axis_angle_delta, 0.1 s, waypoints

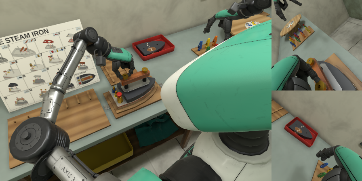R 381 -419 243, 1 -1 -100, 98 -20 1, 96, tips 15 -12 123, 24 106 124, 6 106 125, -10 40 66, -21 39 59. L 520 -52 153, -1 -5 -100, 30 95 -5, 10, tips 17 -29 124, 16 -62 125, 7 -45 63, -10 -43 56, -22 -42 51. Base. Camera 73 240 655, 53 -40 -75, -63 -78 -2

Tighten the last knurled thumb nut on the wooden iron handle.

right position: 0.0 0.0 -0.1; rotation: 0.78 0.61 0.11 0.1; thumb: 0.1 -0.1 0.0; middle: 0.0 0.0 0.0; ring: 0.0 0.0 0.0; little: 0.0 0.0 0.0
left position: -0.1 0.0 -0.1; rotation: 0.03 0.03 -1.00 6.8; gripper: 1.2; thumb: -0.2 0.1 0.0; index: 0.0 -0.1 0.0; middle: 0.0 0.0 0.0; ring: 0.0 0.1 0.0; little: 0.1 0.1 0.1
base: 0.0 0.0 0.0
